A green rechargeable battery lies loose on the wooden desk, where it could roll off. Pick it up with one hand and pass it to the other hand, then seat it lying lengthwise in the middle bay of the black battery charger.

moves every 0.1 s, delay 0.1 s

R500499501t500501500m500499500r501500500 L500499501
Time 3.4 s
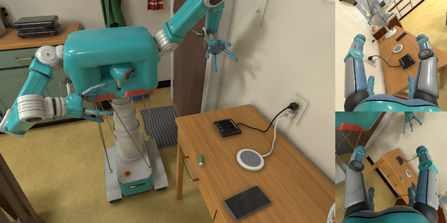C538 R442603394578532553557498418126t500427623i572500623m500572623r428500623e349626397 L564590467512526404403482483126t500573623i573500623m500427623r427500623e545522471

Rt500503500m500496501r504500501
Rt500511503m500487504r518500505
Rt500513503m500487503r518500504
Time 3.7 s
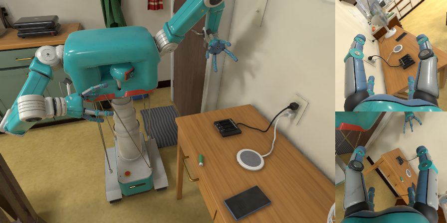C538 R442603394578532553557498418126t500429623i572500623m500571624r429500624e349626397 L564590467512526404403482483126t500573623i573500623m500427623r427500623e545522471

Rt500512503m500489503r518500504
Rt500509501m500492501r518500502
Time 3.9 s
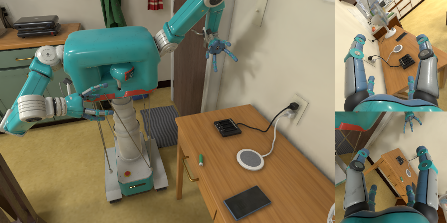C538 R442603394578532553557498418112t500437626i572500623m500563626r441500627e349626397 L564590467512526404403482483126t500573623i573500623m500427623r427500623e545522471

Rt500507500m500493500r518500501
Rt500506500r518500500
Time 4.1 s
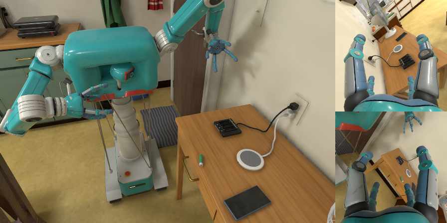C538 R442603394578532553557498418098t500445627i572500623m500556627r453500629e349626397 L564590467512526404403482483126t500573623i573500623m500427623r427500623e545522471

Rt500507499m500495499r518500498
Rt500507498m500495499r518500497
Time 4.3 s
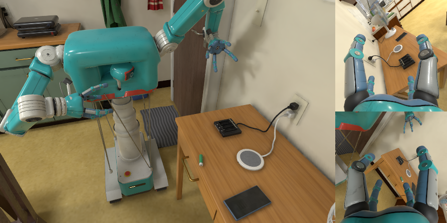C538 R442603394578532553557498418091t500448627i572500623m500553627r464500629e349626397 L564590467512526404403482483126t500573623i573500623m500427623r427500623e545522471

Rt500508498m500495499r517500496
Rt500508498m500494499r517500495
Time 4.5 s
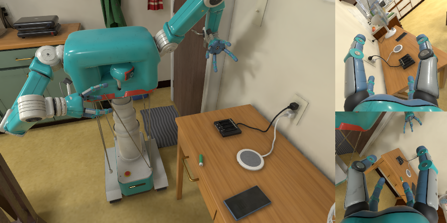C538 R442603394578532553557498418082t500454625i572500623m500549626r475500627e349626397 L564590467512526404403482483126t500573623i573500623m500427623r427500623e545522471

Rt500505498m500495498r516500493
Rm500495499r516500493
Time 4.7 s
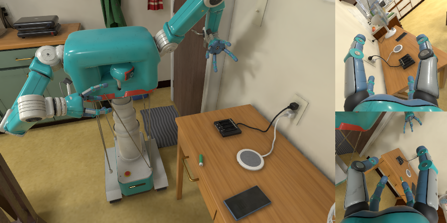C538 R442603394578532553557498418074t500459624i572500623m500546625r485500624e349626397 L564590467512526404403482483126t500573623i573500623m500427623r427500623e545522471

Rm500495498r515500491
Rr514500491
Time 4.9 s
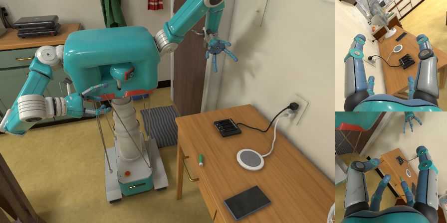C538 R442603394578532553557498418070t500460623i572500623m500543625r494500620e349626397 L564590467512526404403482483126t500573623i573500623m500427623r427500623e545522471

R499497501r514500490
Rr513500489
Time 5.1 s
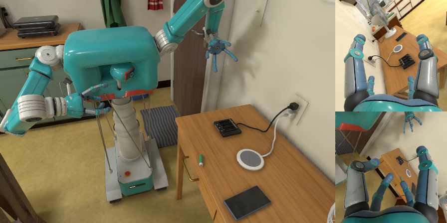C538 R442603394578532553557498418067t500460623i572500623m500540624r501500615e349626397 L564590467512526404403482483126t500573623i573500623m500427623r427500623e545522471

Rr512500488
Rr509500489
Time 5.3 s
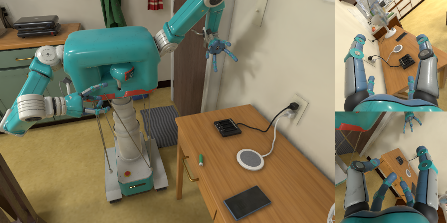C538 R442602394578532553557498418066t500460623i572500623m500540623r509500609e349626396 L564590467512526404403482483126t500573623i573500623m500427623r427500623e545522471

Rr505500491
Rr503500493 Lt500497499m500501499r501500499
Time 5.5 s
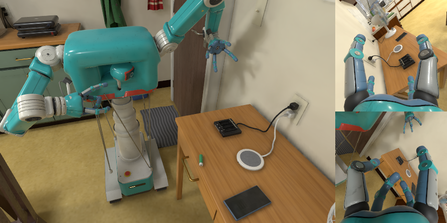C538 R442602394578532553557498418066t500460623i572500623m500540623r515500602e349626396 L564590467512526404403482483126t500573623i573500623m500427623r427500623e545522471

Rr502500494 Lt500490503m500512503r512500503
Rr501500494 Lt500472506m500518505r518500505
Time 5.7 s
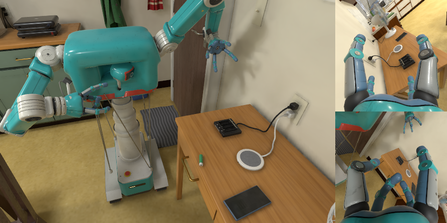C538 R442602394578532553557498418066t500460623i572500623m500540623r517500597e349626396 L564590467512526404403482483126t500572623i573500623m500428623r428500623e545522471

Rr501500494 Lt500472505m500518504r518500504
Rr500500494 Lt500472502m500518502r518500502
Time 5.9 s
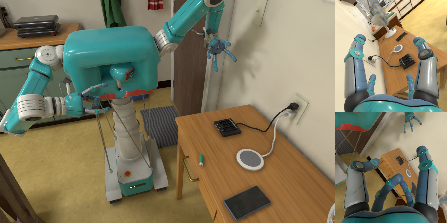C538 R442602394578532553557498418066t500460623i572500623m500540623r518500593e349626396 L564590467512526404403483483101t500554628i573500623m500440626r440500626e545522471

Rr500500494 Lt500482499m500518501r518500501
Rr500500495 Lt500487498m500518500r518500500
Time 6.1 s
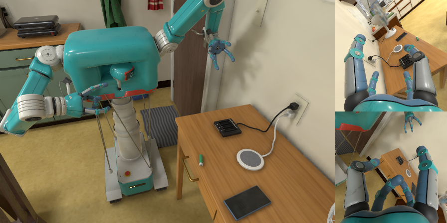C538 R442602394578532553557498418066t500460623i572500623m500540623r518500589e349626396 L564590467512526404403482483074t500538629i573500623m500450628r450500628e545522471

Rr500500495 Lt500490497m500518499r518500499
Rr499500495 Lt500491496m500517498r518500498
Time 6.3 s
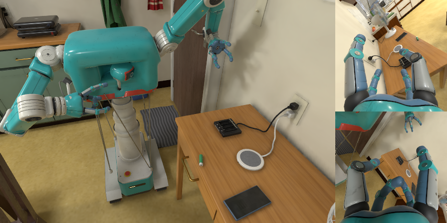C538 R442602394578532553557498418066t500460623i572500623m500540623r518500586e349626396 L564590467512526404403482483060t500531628i573500623m500458628r458500628e545522471

Rr499500495 Lt500493496m500513497r517500496
Rr499500496 Lt500496498m500509497r517500495
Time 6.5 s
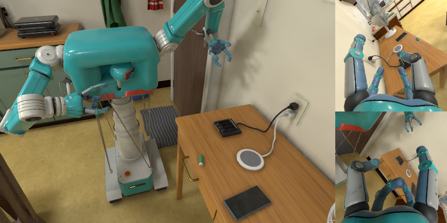C538 R442602394578532553557498418066t500460623i572500623m500540623r518500583e349626396 L564590467512526404403482483043t500525625i573500623m500469627r469500627e545522471

Lm500505497r516500494
Lm500503498r516500493
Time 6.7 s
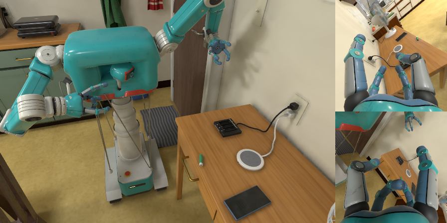C538 R442602394578532553557498418066t500460623i572500623m500540623r517500580e349626396 L564590467512526404403483483033t500522623i573500623m500475625r479500624e545522471

Lr515500492
Lr514500491
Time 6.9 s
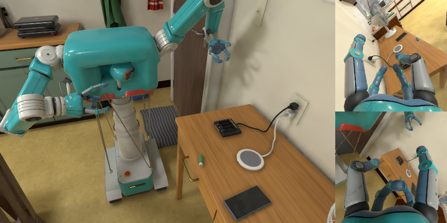C538 R442602394578532553557498418066t500460623i572500623m500540623r517500579e349626396 L564590467512526404403482483030t500521623i573500623m500478623r491500619e545522471

L498496502502501501500r514500490e494496500
L497492504506502502500r513500489e485489500
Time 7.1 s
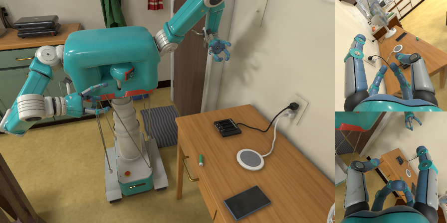C538 R442602394578532553557498418066t500460623i572500623m500540623r517500579e349626396 L564590467512527404403482483030t500521623i573500623m500478623r499500614e544521471

L495489506510504504500r512500489e477484498
L493486508512505505500r511500488e471484496
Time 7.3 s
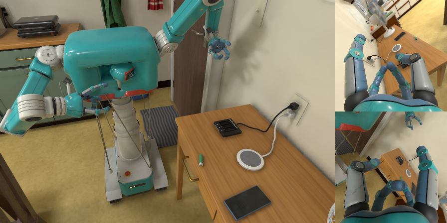C538 R442602394578532553557498418066t500460623i572500623m500540623r517500579e349626397 L563588468509532406403481484030t500521623i573500623m500478623r507500607e539518471

L493484509514506506500r509500488e469486495
L493483510515506506500r506500490e469487495
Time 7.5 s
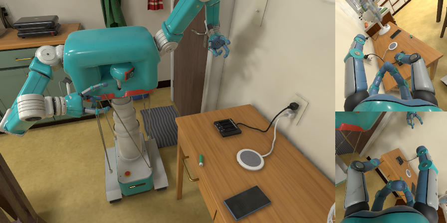C538 R442603394578532553557498418066t500460623i572500623m500540623r517500579e349626396 L561585470504542409403479486030t500521623i573500623m500478623r514500601e532515470

L493483510515506506500r503500492e474492492
L493484510515506506500r501500494e480499486
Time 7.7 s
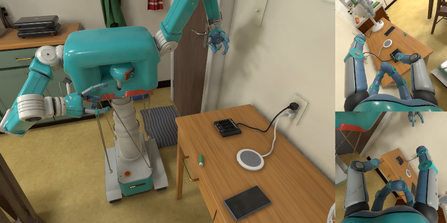C538 R442602394578532553557498418066t500460623i572500623m500540623r517500579e349626396 L560583472499550413404477487030t500521623i573500623m500478623r517500595e529513469

L493484509515506506500r501500494e485503484
L493484509516507506500r500500494e487504485
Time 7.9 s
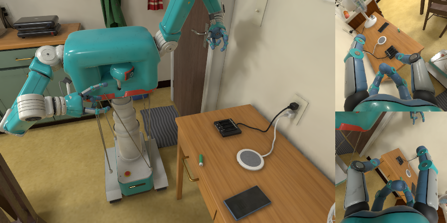C538 R442602394578532553557498418066t500460623i572500623m500540623r517500579e349626396 L558580475493560420404474489030t500521623i573500623m500478623r518500591e524513467

L493484510516507506500r500500494
L493484510515506506500r500500495
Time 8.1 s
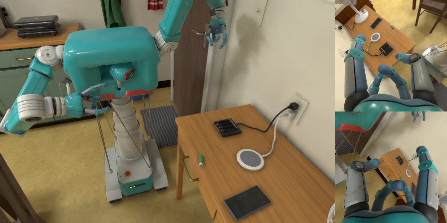C538 R442602394578532553557498418066t500460623i572500623m500540623r517500579e349626396 L557577477486569429405471490030t500521623i573500623m500478623r518500588e521513463

L493484510515506507500r499500495
L493484509515506506500r499500495
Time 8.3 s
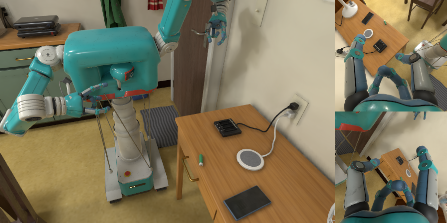C538 R442602394578532553557498418066t500460623i572500623m500540623r517500579e349626396 L554573480479577440406467491030t500521623i573500623m500478623r518500584e518515459

L493485509515506506500e493503492
L492485510515506506500
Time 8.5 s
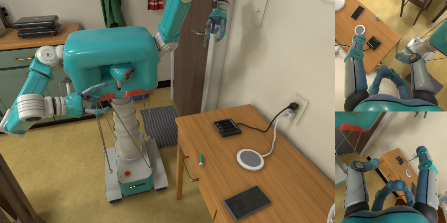C538 R442602394578532553557498418066t500460623i572500623m500540623r517500579e349626396 L553569482473583451407464491030t500521623i573500623m500478623r517500580e517516457

R500499501 L492484510515506506500
L493485509515506506500
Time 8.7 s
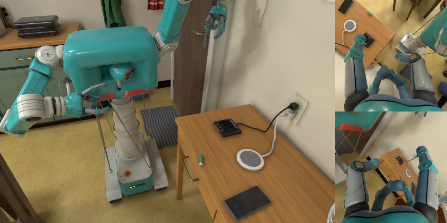C538 R442602394578532553557498418066t500460623i572500623m500540623r517500579e349626396 L551566485467587462408461491030t500521623i573500623m500478623r517500579e515517455

L493485509515507507500
L493485510515507507500e496503495
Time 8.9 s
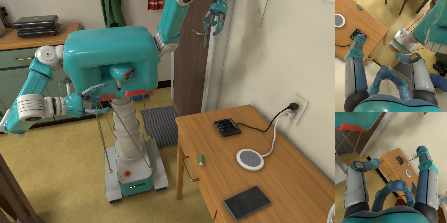C538 R442602394578532553557498418066t500460623i572500623m500540623r517500579e349626396 L549563487461589475410458490030t500521623i573500623m500478623r517500579e515518453

R505499500500501500500 L493485510515506506500e495502495
R513500499500503501500 L492485510515506506500e495504494
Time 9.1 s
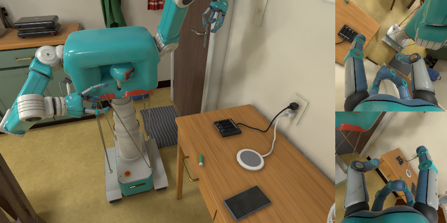C538 R442603394578532553557498418066t500460623i572500623m500540623r517500579e350626396 L548560489456589487412454490030t500521623i573500623m500478623r517500579e514519452

R521502497499505502500 L493485509515506506500e496505493
R526503496499507503500 L493485509515506506500e496505493
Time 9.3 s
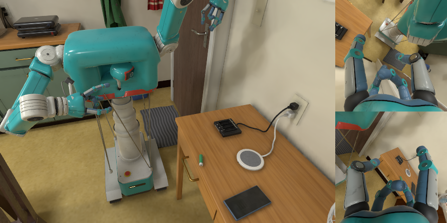C538 R446603393580533551554499416066t500460623i572500623m500540623r517500579e352626395 L546557492451587500413452488030t500521623i573500623m500478623r517500579e513520450

R530502495499508503500 L492485510515506506500e498508489
R534504494500508503500 L492486510515506507500
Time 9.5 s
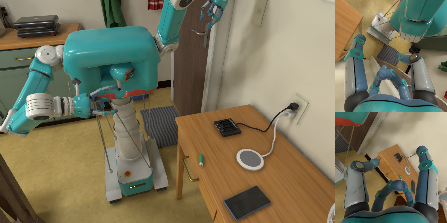C538 R451604392581535547551499414066t500460623i572500623m500540623r517500579e354625395 L545554493449585509414450487030t500521623i573500623m500478623r517500579e512520450

R536504494500509503500 L492485508515505508500
R536504495499509503500 L490484506515504508500
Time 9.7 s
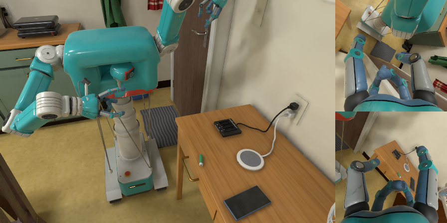C538 R458605391583537542546500411066t500460623i572500623m500540623r517500579e358623393 L543551496445581521416447485030t500521623i573500623m500478623r517500579e512522447

R531503495499508503500 L490485505512502508500e512525479
R525502496500507502500 L491488502509500508500e536551466
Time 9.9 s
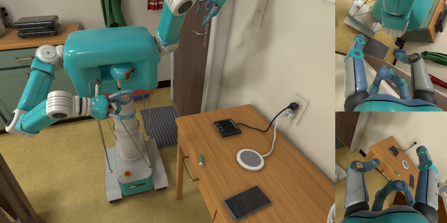C538 R468606389585540535538501408066t500460623i572500623m500540623r517500579e365621391 L540546498441573534420444480030t500521623i573500623m500478623r517500579e513528442

R523502496500506502500 L492489498508499508500e532547472
R523502496499506502500 L490488497508498508500e519531485
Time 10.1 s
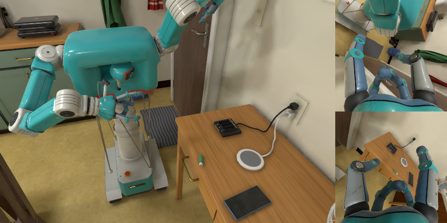C538 R474607388586541531533502406066t500460623i572500623m500540623r517500579e369620391 L538544497436567538424440475030t500521623i573500623m500478623r517500579e521539435

R526502497499507502500 L485485497507495509500e526536488
R533504495499509503500 L484485492507492512500e536546490
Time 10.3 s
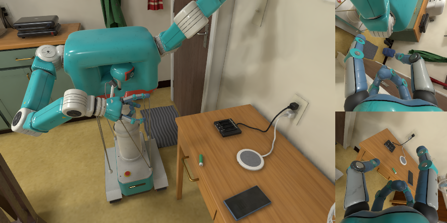C538 R479608386586543527529501404066t500460623i572500623m500540623r517500579e373619390 L535541497431560540428437471030t500521623i573500623m500478623r517500579e526546432

R538505494499509503500 L487488484505490513500e547555498
R537504494499509503500 L487490480502487511500e552556508
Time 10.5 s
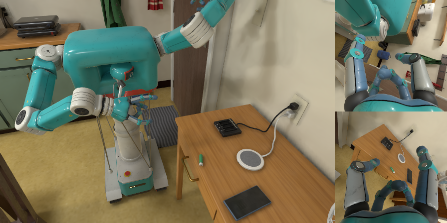C538 R487610385587545521522501403066t500460623i572500623m500540623r517500579e379617390 L531538494423551538436433463030t500521623i573500623m500478623r517500579e536558432

R536503495499509503500 L490495477500485509500e555556520
R537503495499509503500 L493502474498484507500e556554533
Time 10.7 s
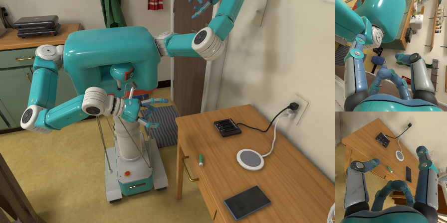C538 R493611383587547516517502402066t500460623i572500623m500540623r517500579e382615390 L529536489418546533443430457030t500521623i573500623m500478623r517500579e542564433

R537505494500510504500 L498508470496484503500e556553547
R536504494500510504500 L502513467495484501500e549546554
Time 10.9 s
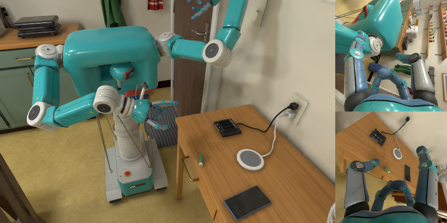C538 R503612381587549508509501400066t500460623i572500623m500540623r517500579e393611392 L527537481411542518455426451030t500521623i573500623m500478623r517500579e560582445

R536503495499509503500 L506518467494484498500e540538558
R534503495499508503500 L509521467494484496500e531528557
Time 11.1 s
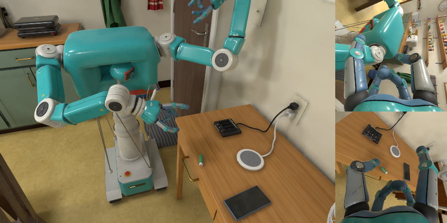C538 R512613380585552502502502400066t500460623i572500623m500540623r517500579e401608393 L528541472410543506461424448030t500521623i573500623m500478623r517500579e569590458

R530503496499508503500 L511522469493486495500e522521550
R527502496499507502500 L511522471493488494500e513516537
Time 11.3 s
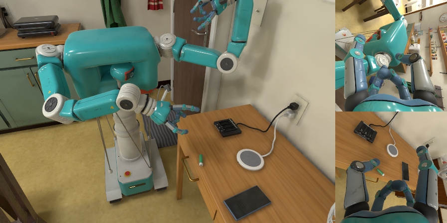C538 R519614378584554497496501400066t500460623i572500623m500540623r517500579e408605396 L530546464411546493464423447030t500521623i573500623m500478623r517500579e575595469

R521502496499506501500 L509518477495490495500e507512525
R515501498499504501500 L507513484497493496500e504507516
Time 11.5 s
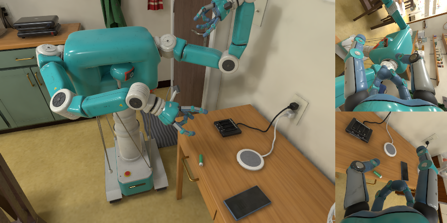C538 R523615377583555493492501400066t500460623i572500623m500540623r517500579e411603398 L532550459414549486465422448030t500521623i573500623m500478623r517500579e576596473

R508500499500502501500 L503506492498496498500
hold
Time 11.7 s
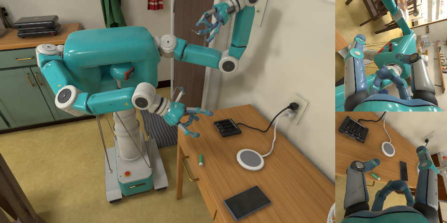C538 R527616377582556490488500401066t500460623i572500623m500540623r517500579e415601400 L534554454417551479465422448030t500521623i573500623m500478623r517500579e577598477

hold
L500499501
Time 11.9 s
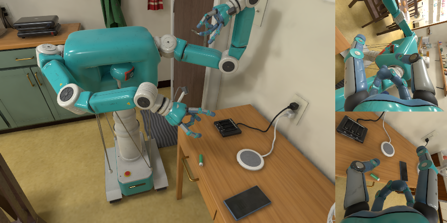C538 R528616376582556490488500401066t500460623i572500623m500540623r517500579e415600400 L534554454417551478466422448030t500521623i573500623m500478623r517500579e577599477

R500499501 L500500501
R500504501e500506500 L500503500e502504506
